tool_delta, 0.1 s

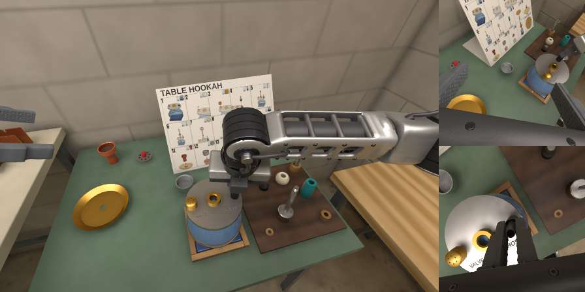R 38 379 272, 1 96 27, 100 1 -6, 12. L -290 193 237, 58 57 58, 71 0 -71, 110. Base. Head 0 43. Camera 558, 0 68 73, 100 0 0

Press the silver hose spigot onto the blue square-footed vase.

R500500500500500501515 L500500500 B500500500 E499500
